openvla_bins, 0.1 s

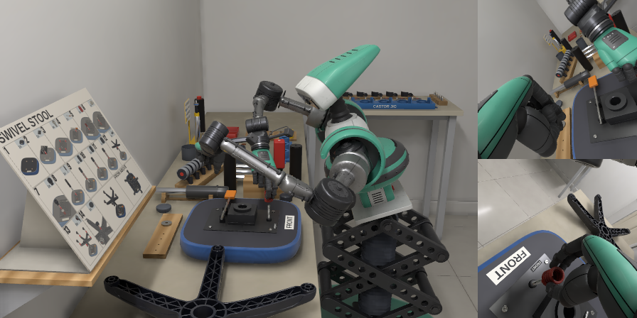R 94 107 1599, 2 95 32, 16 31 -94, 21, tips 14 29 124, 23 64 125, 6 64 125, -10 43 56, -22 42 51. L -67 33 1462, -3 79 62, 13 61 -78, 0, tips 21 -44 80, 18 -48 125, 7 -44 74, -10 -40 66, -22 -39 59. Base. Camera 777, -2 -95 -32

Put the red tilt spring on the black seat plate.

129 130 130 130 128 127 16 128 128 128 128 128 128 128 128 128 128 128 128 128 128 128 128 128 128 128 128 128 0 128 128 128 128 128 128 128 128 128 128 128 128 128 128 128 128 128 128
